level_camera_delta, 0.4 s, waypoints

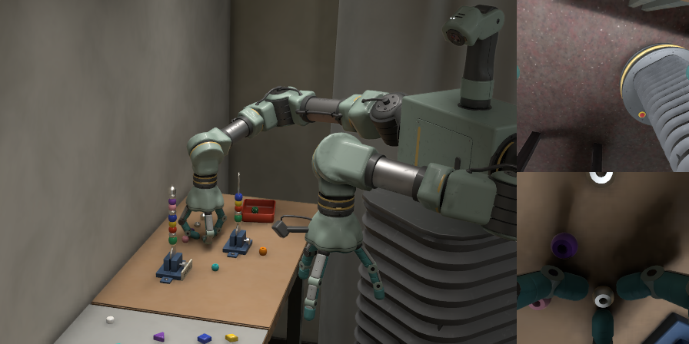R -116 842 1841, 0 100 0, 97 0 -25, 26, tips 0 -21 132, 18 10 132, -18 10 132. L 139 642 1202, 0 100 0, -51 0 86, 142, tips 0 82 147, 71 -41 147, -71 -41 147. Base. Camera 844, 1 34 94, 100 -2 0

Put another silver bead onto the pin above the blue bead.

R500501500500500500491t500505500i496498500m504498500 L500500500500500500500 B500500500
